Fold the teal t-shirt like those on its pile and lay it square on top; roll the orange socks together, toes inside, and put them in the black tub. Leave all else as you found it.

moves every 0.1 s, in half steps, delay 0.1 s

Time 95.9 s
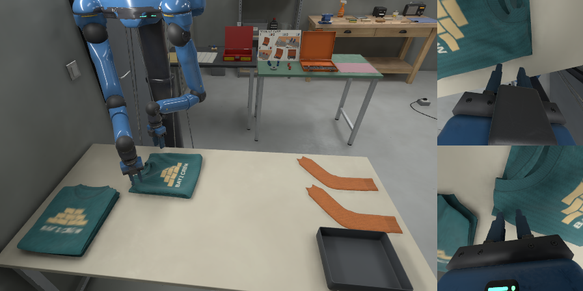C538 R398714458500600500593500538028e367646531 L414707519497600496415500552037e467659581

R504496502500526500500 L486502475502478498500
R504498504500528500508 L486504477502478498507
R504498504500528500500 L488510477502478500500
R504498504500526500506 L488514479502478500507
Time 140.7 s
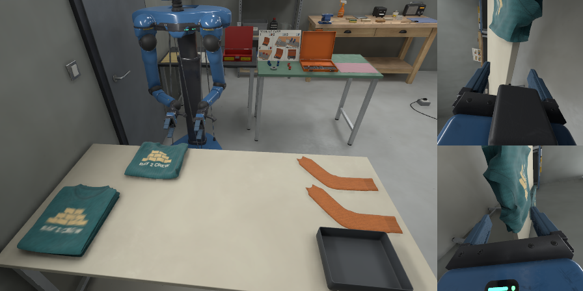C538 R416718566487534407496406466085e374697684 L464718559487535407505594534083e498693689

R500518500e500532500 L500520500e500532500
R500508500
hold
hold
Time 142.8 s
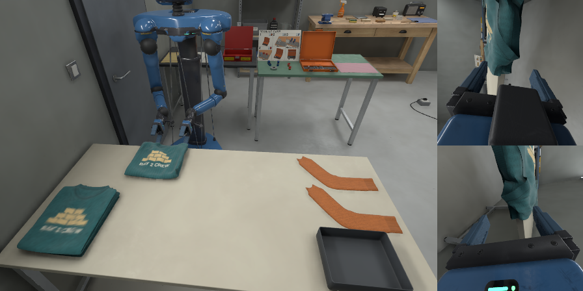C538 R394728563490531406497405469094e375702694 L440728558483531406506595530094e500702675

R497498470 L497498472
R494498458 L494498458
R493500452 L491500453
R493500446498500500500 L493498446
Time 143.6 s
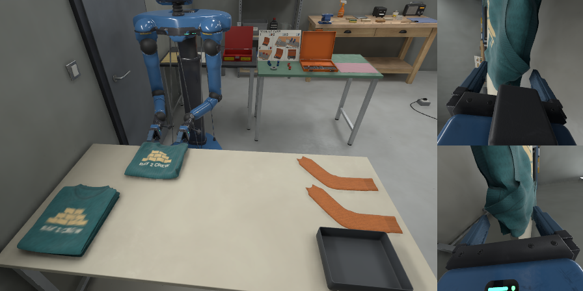C538 R392727545490530405497405470094e380704679 L437727540482531406506595530094e490704663

R497498470500498500494 L495498470500502500493
R499498490 L497498490
R501498510500500500484 L501496510500500500484
R502494520 L504496522
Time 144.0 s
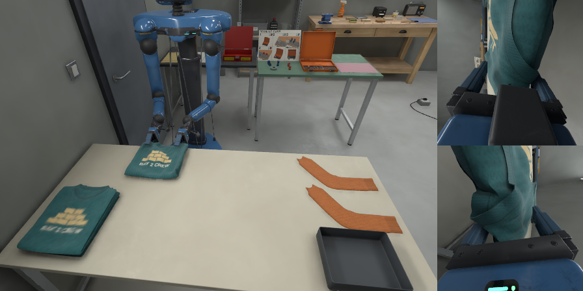C538 R391727539491530405497405470088e381704673 L436727534482531407506595530094e487704658

R502494522500500500488 L502494522500500500480
R502492520 L502494518
R503494514500500500483 L501492514500500500483
R503494510 L501494510
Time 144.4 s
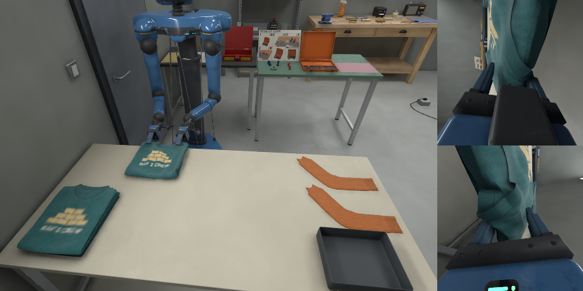C538 R392726543491530405497405470066e381704677 L437726538482531407506595530066e489704662

R501492508500500500480 L501494508500500500480
R501492506 L501492506
R501492506500500500490 L501492506500500500490
R500494504500500500490 L500494504500500500490
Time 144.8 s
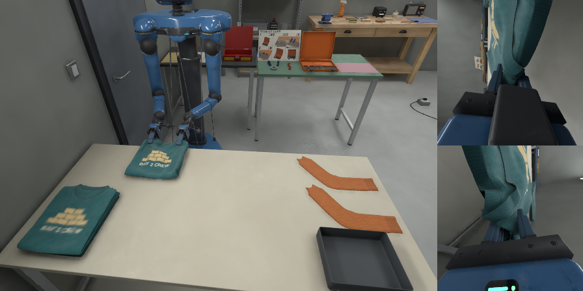C538 R392724545491530405497405470032e380704679 L437725540482531407506595531032e490704663

R500498504500500500490 L500496504500500500490
R500500504500500500490 L500500504500500500490
R500502504500500500492 L500502504500500500492
R500502502500500500493 L500502502500500500493
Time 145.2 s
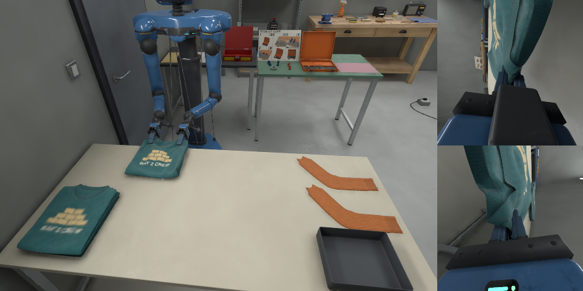C538 R392724546491530405497405470014e380704680 L437724541482531407506595531014e490704664

R500502502500500500494 L500502502500500500494
R500502500500500500494 L500502500500500500494
R500502500502500500495 L500502500500500500495
hold
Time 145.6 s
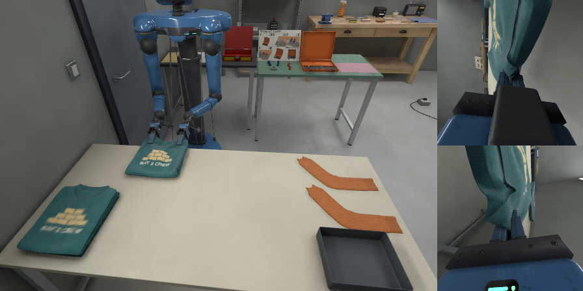C538 R392724546491530405497405470011e380704680 L437724541482531407506595530011e490704664

hold
hold
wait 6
R500486500 L500484500502500500500
R500468500 L500468500
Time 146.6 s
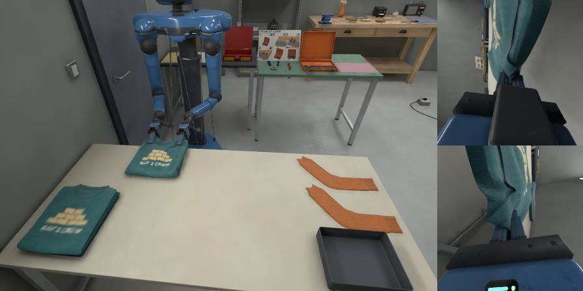C538 R392723546491531405497405470011e380704680 L437724541482531407506595530011e490704664

R500454500500502500500 L500454498
R500444498500502500500 L500444496500498500500
R499438494 L499436494502498500500
R499434488502500500500 L499434490
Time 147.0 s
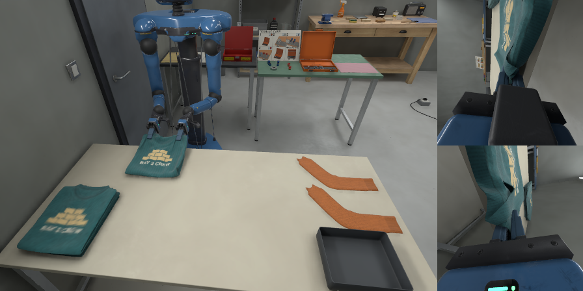C538 R392713546490531405497405469011e380704679 L437713541483532407506595531011e490704663

R498434482 L498434482502500500500
R496436476502500500500 L498436476502500500500
R495440472504500500500 L497442472502500500500
R497448472 L497448470502500500500
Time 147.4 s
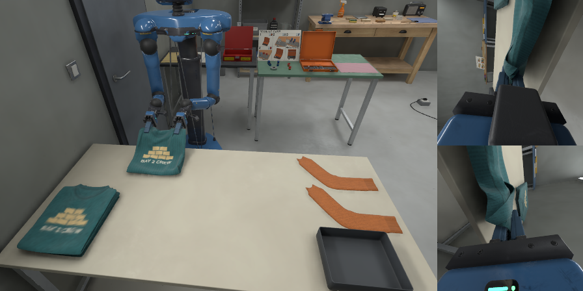C538 R392699542490533406497406467011e382704673 L437699537482533407506594533011e486704658

R497458474 L495456474
R496468480 L496468480502500500500
R497482490502500500500 L499482488
hold
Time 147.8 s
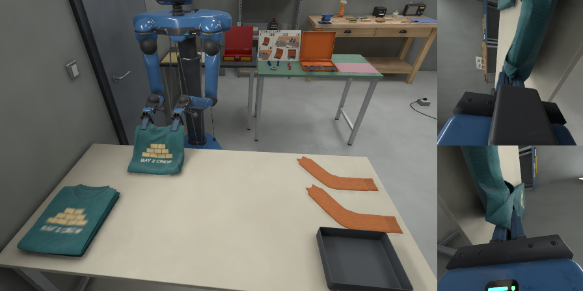C538 R391691536490534406496406466011e383703664 L436691531482535408506594534011e482703650

hold
hold
hold
R500500500
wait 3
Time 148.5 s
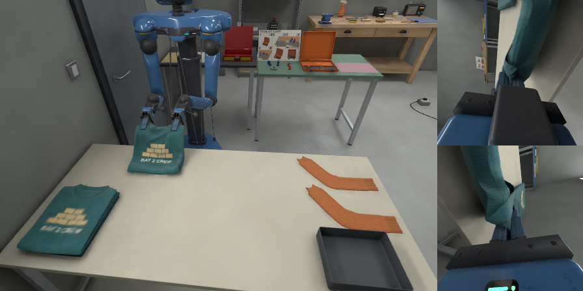C538 R391691536491535407496406466011e383703663 L436691531483535408506594534011e482703649

R499484494 L500484496
R499468488 L499468488
R498460484 L498460482
R498456480502502500500 L498456480502500498500
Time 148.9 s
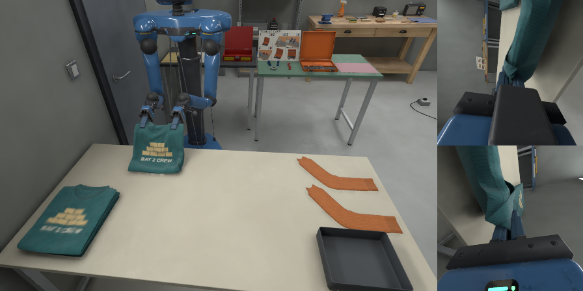C538 R391686535490535407496406466011e384703660 L436686529482535408506594534011e480703647

R498450476 L496448478
R497444474 L495442474
R495440470 L497440468500502500500
R495438466502500500500 L496438464502502500500
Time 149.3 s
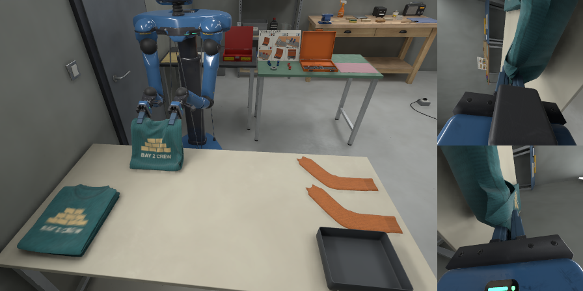C538 R390675529490535407496406465011e385701650 L435675524483536408507593535011e476700637

R494438462 L494436462
R494436458502502500500 L494434458
R494436456502502500500 L494434454502502500500
R491434453502502500500 L489434453
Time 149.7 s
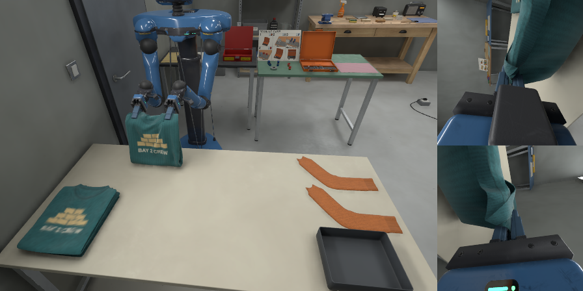C538 R389661520489537408495407464011e387695635 L433661515482537409508593536011e470694624

R481432450502502500500 L479432450502502500500
R471430447504502502500 L469430447502504500500
R463436445504504500500 L458436444502504498500
R455444446 L452444444504502498500
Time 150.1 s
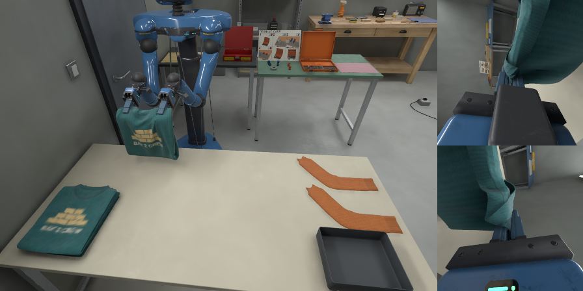C538 R384647509487539409495408461011e387684618 L428646503480539410509592538011e464683608

R451458451502502500500 L451460451502504500500
R449470455502502500500 L449474455
R448482459500504500500 L448486459500504500500
R446488461 L444490461500506500500
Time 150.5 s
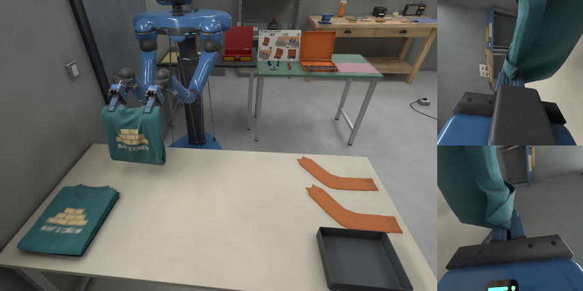C538 R373639498486541410494409460010e382673606 L417639492478540411510591539011e457670597

R442492465498504500500 L440492466500506500500
R439492470500504500500 L441494470500506500500
R441494474 L441496474
R444494477500502500500 L444496477498504502500
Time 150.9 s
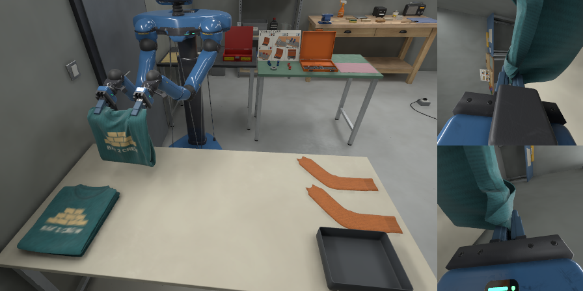C538 R360637490483541410493409460010e376668602 L404637484475541412512591539011e451661593

R446494481498504500500 L446498481498506500500
R450496483 L452500485
R456498486 L457500488500504500500
R463498490500502500500 L465500489
